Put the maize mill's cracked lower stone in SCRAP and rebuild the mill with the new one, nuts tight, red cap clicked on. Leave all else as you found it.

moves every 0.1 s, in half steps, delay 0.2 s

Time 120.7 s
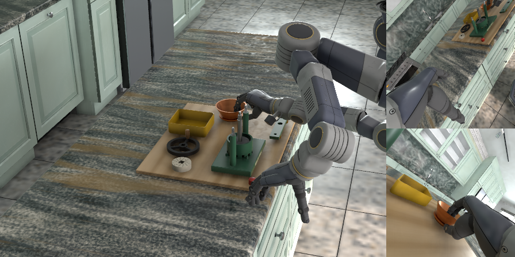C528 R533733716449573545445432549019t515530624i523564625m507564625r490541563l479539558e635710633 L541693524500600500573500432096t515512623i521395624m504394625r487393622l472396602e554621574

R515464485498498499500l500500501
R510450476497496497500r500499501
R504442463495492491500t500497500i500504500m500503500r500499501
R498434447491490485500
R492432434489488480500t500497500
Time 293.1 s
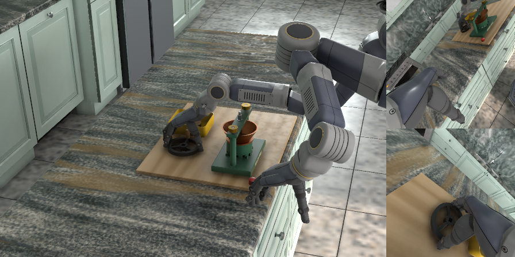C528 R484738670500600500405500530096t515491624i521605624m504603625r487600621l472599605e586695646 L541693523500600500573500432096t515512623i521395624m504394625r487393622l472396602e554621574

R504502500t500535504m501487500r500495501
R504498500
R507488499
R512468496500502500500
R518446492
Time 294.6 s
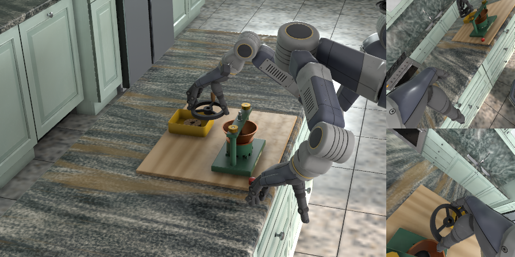C528 R507699662499600500408499539096t514489623i522603625m504601625r487597622l472597606e590699643 L541693524500600500573500432096t515512623i521395624m504394625r487393622l472396602e554621574

R573490474501508498500
R558502479501506498500
R538506485498504499500
R520504493
R510502497
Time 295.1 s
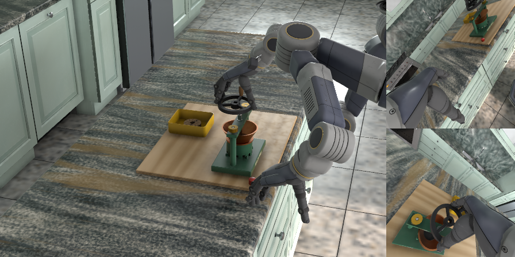C528 R526695655499600500411499545096t514489623i522603625m504601625r487597622l472597606e599703640 L542693523500600500573500432096t515512623i521395624m504394625r487393622l472396602e554621574

R505500498
hold
hold
hold
hold
hold
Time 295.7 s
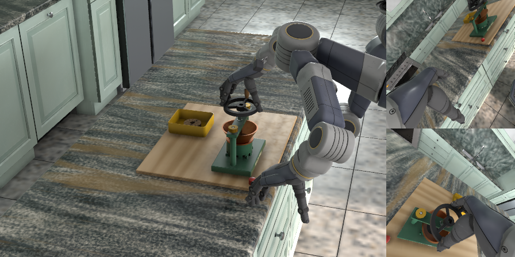C528 R528695654500600499411500546096t514489623i522603625m504601625r487597622l472597606e600704640 L541693523500600500573500432096t515512623i521395624m504394625r487393622l472396602e554621574

Ri498482503m501489500r501497500
R499502502499502502500
R496506500
R497508501497500501500
R500510500t501535504r501499500
R502510501
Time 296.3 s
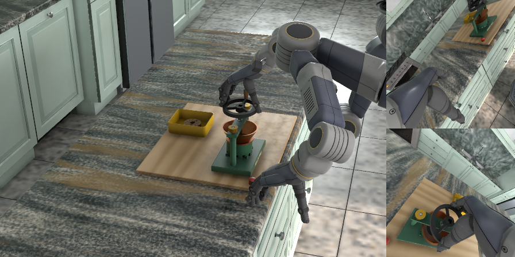C528 R526697655499600498411500546096t514488623i521603625m504601625r487596621l472597606e601704640 L541693523500600500573500432096t515512623i521395624m504394625r487393622l472396602e554621574

R503510499
R503508499499500502500
R503510499
R502510501
R502510501
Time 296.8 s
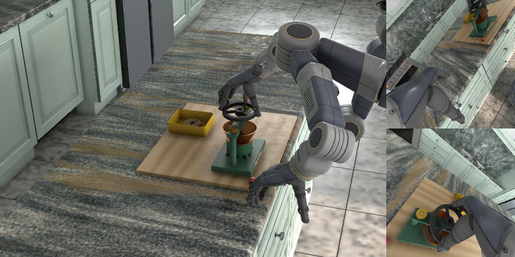C528 R526700655498600498411500546096t514488623i521603625m504601625r488597621l472597606e604705639 L541693523500600500573500432096t515512623i521395624m504394625r487393622l472396602e554621574

R503508499
R503510499
R503510499
R502508501
R502506501
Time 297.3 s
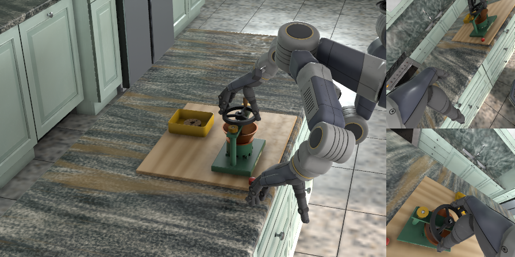C528 R526703655498600498411500546096t514488623i521603625m504601625r488597621l472597606e606706639 L541693523500600500573500432096t515512623i521395624m504394625r487393622l472396602e554621574

R503504499
R503502499
Rt502535504i498484503m502490500r500498501
hold
Rt501521504i498491502m501494500r500499500
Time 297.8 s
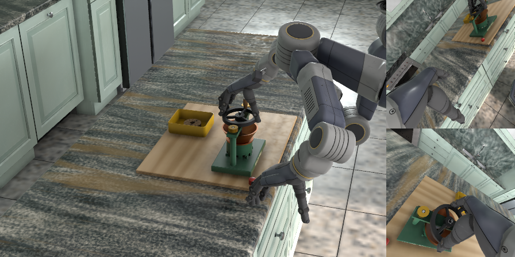C528 R526704655498600498411499546096t514488623i521603625m504601625r488597622l472597606e607706639 L542693523500600500573500432096t515512623i521395624m504394625r487393622l472396602e554621574

Rt500503501i500499500m500499500r500500499
Rt500499500i500501500m499501500r500502499l500501500
Rt500498499i500503499m500503500r500503500l500502499
Rt500498498i500505498m500504500r500505500l500503498
Rt500497498m500504500l500504498
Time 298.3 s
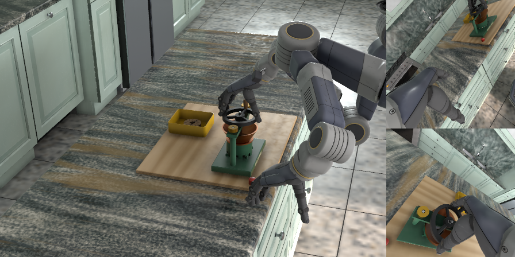C528 R526704655498600498411499546096t514485622i521604625m504602625r487598621l472597606e607706639 L541693523500600500573500432096t515512623i521395624m504394625r487393622l472396602e554621574

Rt500498498i500505498
Rt500501501
Rt500502501i500505498
Ri500503498m500504498r500505500l500504497
R502496501t501495497i500508496m500509495r500514495l500510493
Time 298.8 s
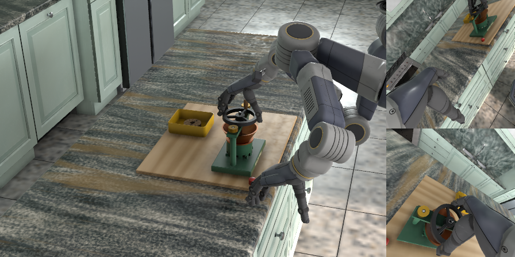C528 R526704655498600498411500546096t514484621i521607624m504606625r487602621l472601604e607706639 L541693523500600500573500432096t515512623i521395624m504394625r487393622l472396602e554621574

R502490501t501493496i500509494m500509494r500514494l501509494
R503480499i500510494m500506496l500508494
R503468499i500504497
R503464499i500501499l499504497
R502468501
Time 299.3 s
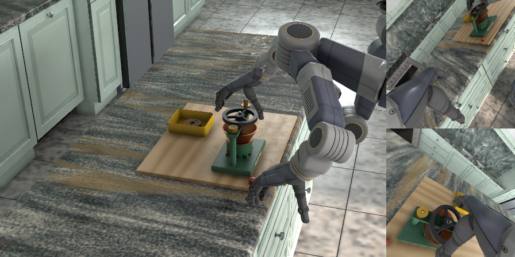C528 R526700655498600498411499546096t515478617i521616618m504616619r487617615l473609599e604705639 L541693523500600500573500432096t515512623i521395624m504394625r487393622l472396602e554621574

R502478501l499504497
hold
R503496499
Rl500501499
hold
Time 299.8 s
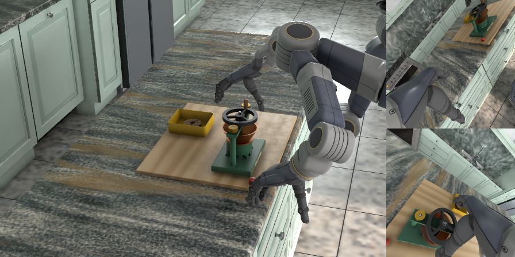C528 R526695655498600498411500546096t515478617i521615618m504616619r487617615l472613596e600704640 L541693523500600500573500432096t515512623i521395624m504394625r487393622l472396602e554621574

hold
Rt500502501i498498501m500488502r500495502
Rt500505503i496495503m500454495r500467504l501486508
Rt500508505i495492505m501436474r501432482l504452508
Rt500509505i496492504m502447460r503433456l506431483
Rt500506503m501474465r504463452l505446455
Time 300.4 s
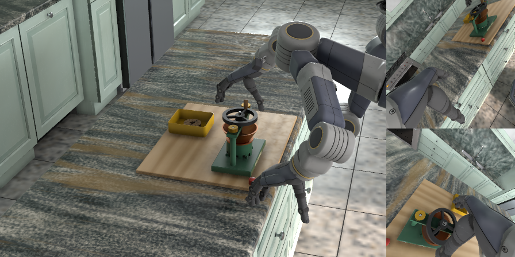C528 R526695655498600498411500546096t515481619i518613620m504584619r487595619l473603603e600704640 L541693523500600500573500432096t515512623i521395624m504394625r487393622l472396602e554621574

Rm501492480r502490472l504477456
Rm501498491r500499492l501497480
Rr500499495l501501493
Rr500501497
R503500493500498500500r500500497l501500498
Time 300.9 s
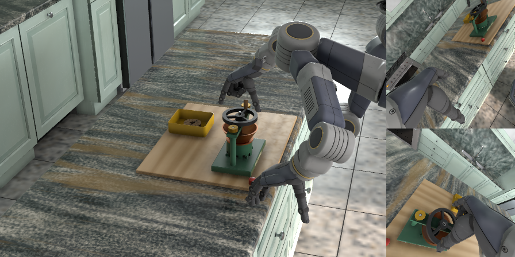C528 R526695655498600498411500546072t515488623i515606624m506544576r490540570l478538562e600704640 L541693523500600500573500432096t515512623i521395624m504394625r487393622l472396602e554621574

R505498483
R511498463502496501500r500500499
R515498443503492499500t500501500i500498501
R520500426501490498500t500509502i500485502l500501500
R520500413501490498500t500512501i500483501
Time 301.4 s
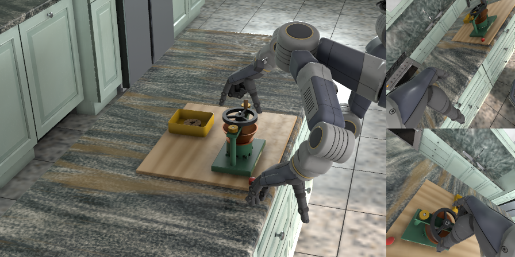C528 R528695649498600498410499544072t515488623i515606624m506544575r490540567l479538560e601704638 L541693524500600500573500432096t515512623i521395624m504394625r487393622l472396602e554621574

R520512415503490499500t500514501i500487501
R518528425503490499500t500511500i500489500
R515548443500492500500t500511500i500488500
R512570460t500511500
R510584471500496500500t500511500i500490500
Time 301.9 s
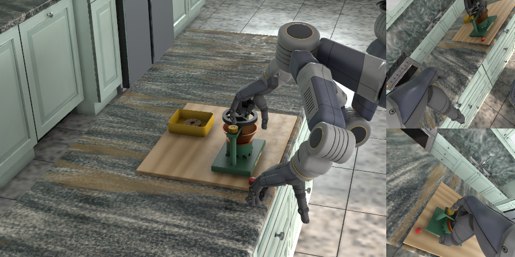C528 R532700627500600500406499535044t515505625i515584626m506544575r490540566l479539560e608707635 L541693523500600500573500432096t515512623i521395624m504394625r487393622l472396602e554621574

R507590479t500510500i500495500
R504586484500498500500t500504500i500498500
R505578487t501506499i501491498m500500499r500500499l500500499
R506558492t500502500i500498500l500499500
R504536495500498500500t500507499i500493499l500500499
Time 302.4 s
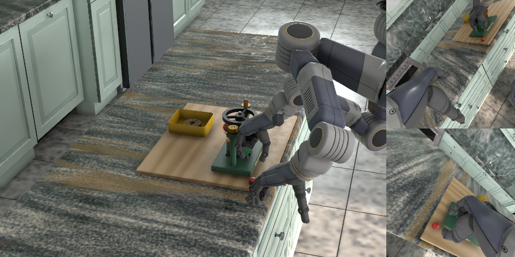C528 R534723620500600501405500532026t515518625i515574625m506544575r490540566l479539560e624710637 L541693523500600500573500432096t515512623i521395624m504394625r487393622l472396602e554621574

R503518497t501518496i502484496m500500497r500500497l500500498
R503508499t499500500i500502500m500500501r500500501l500500501
Rt500495501r500500501l500500501
Rm500500502
Ri499504501
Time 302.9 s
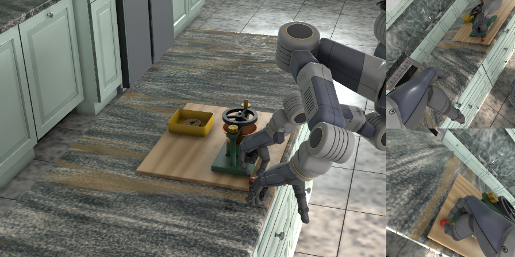C528 R534731619500600501405500532011t515528623i516564624m506544573r490540565l479539559e627710638 L541693523500600500573500432096t515512623i521395624m504394625r487393622l472396602e554621574

Rt500499500
hold
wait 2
R502504501
R501512503
R503522503
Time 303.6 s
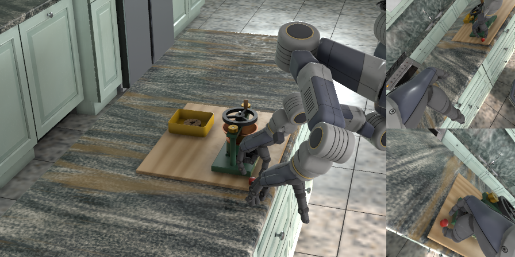C528 R534731619500600501405500531021t515522624i515572626m506544574r490540566l478539559e627710638 L541693523500600500573500432096t515512623i521395624m504394625r487393622l472396602e554621574

R504526502498500499500t500504500i500495500
R504522502t500512500i501488500
R502512501499500502500t500507500i500492500
R502504501t500505499i500494498m500500499r500500499
Rt501509498i501491497m500500497r500500497l501500498
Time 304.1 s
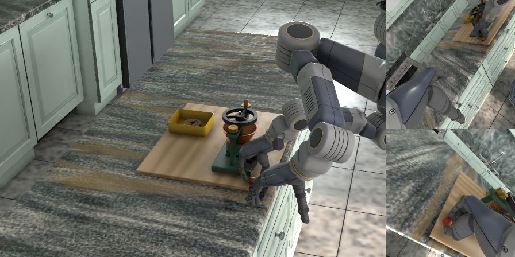C528 R534737620500600500405500531009t515529625i516564626m506544574r490540566l478539559e629710638 L541693523500600500573500432096t515512623i521395624m504394625r487393622l472396602e554621574

Rt501514496i502487496
Rm500500497r500500497l501500497
Rt501514496i502487496m500500497r500500497
Rm500500497r500500497l501500497
Rm500500497r500500497
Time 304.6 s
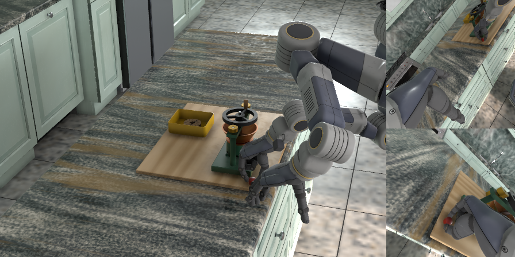C528 R534737620500600500405500531007t515531624i516563625m506544570r490540562l479539556e630710638 L541693523500600500573500432096t515512623i521395624m504394625r487393622l472396602e554621574

R503494499m500500497r500500497l500500498
R502486501m500500497l500500498
R501464503
R500442506m500500497r500501498l500501498
R499424513
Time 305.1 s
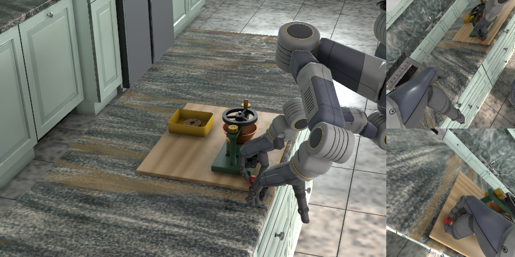C528 R534733620500600500405500531008t515531624i516563625m507544566r491540558l479539553e628710638 L541693523500600500573500432096t515512623i521395624m504394625r487393622l472396602e554621574

R498410521
R494404530m500501498r499501499l500501499
R492406540
R490414552
R488424562r500502499l500501500
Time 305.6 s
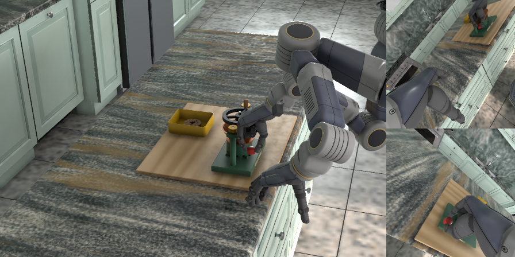C528 R532709627499600500405500531008t515531624i516563625m507545563r490541556l478541551e615709636 L541693523500600500573500432096t515512623i521395624m504394625r487393622l472396602e554621574

R487440575
R483456584
R484476582
R486490570
R492498546
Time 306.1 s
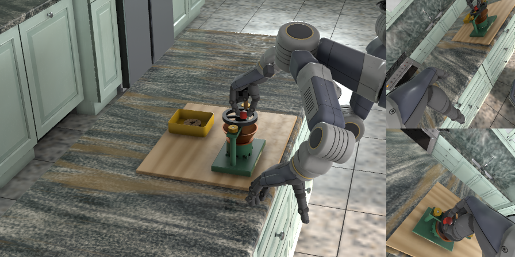C528 R528694647500600500405500531008t515531624i516563625m507545562r490543556l478542551e600704639 L541693523500600500573500432096t515512623i521395624m504394625r487393622l472396602e554621574

R497502523
R501502509
hold
hold
hold
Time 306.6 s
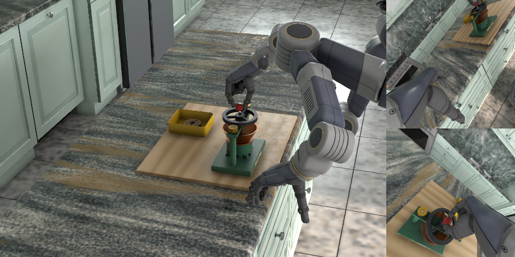C528 R526695654500600500405500531008t515531624i516563625m507545562r490543556l478542551e599703641 L541693523500600500573500432096t515512623i521395624m504394625r487393622l472396602e554621574

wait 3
R503502499
R504506500
R506508500
R506508500
R504510500
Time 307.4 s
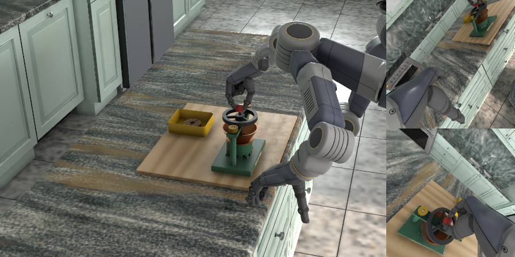C528 R527696654500600500405500531008t515531624i516563625m507545562r490543556l478542551e600704641 L541693523500600500573500432096t515512623i521395624m504394625r487393622l472396602e554621574

R503510499
R503510499
R503510499
R503508499
hold
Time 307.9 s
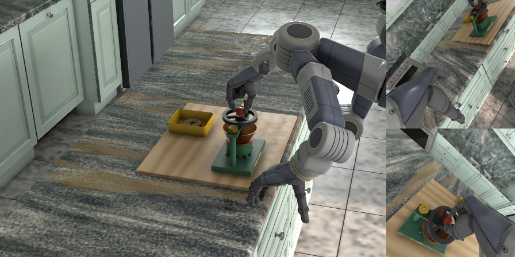C528 R527699655500600500405500531008t515531624i516563625m507545562r490543556l478542551e603705640 L541693524500600500573500432096t515512623i521395624m504394625r487393622l472396602e554621574

hold
Rt501513496i501488496
Rt501506498i501494498
Rt500499500i501500500
Rt500498500i500501500
Rt500497500i500503500
Rt500497500i500503500
